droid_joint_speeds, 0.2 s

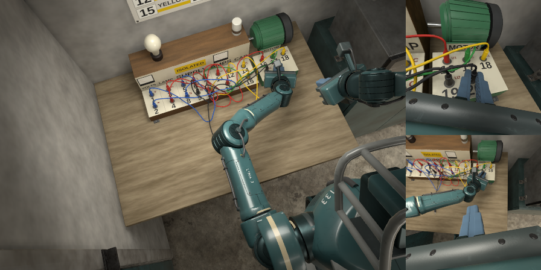R joints 149 25 -105 109 -67 76 63, 399 -41 1260, 54 8 -84, 26 -96 8, 0. L joints 90 4 -120 71 -155 37 98, 655 -69 930, 79 -33 -51, -38 -93 1, 11. Torso joints 411. Base. Camera 80 329 2051, 34 -3 -94, -30 -95 -8

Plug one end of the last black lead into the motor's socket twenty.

[0.00, -0.01, 0.00, -0.01, 0.00, 0.00, 0.00, 1.00, 0.08, -0.07, -0.07, -0.09, 0.37, -0.05, -0.23, 1.00, -0.001, 0.000, 0.000, 0.00]
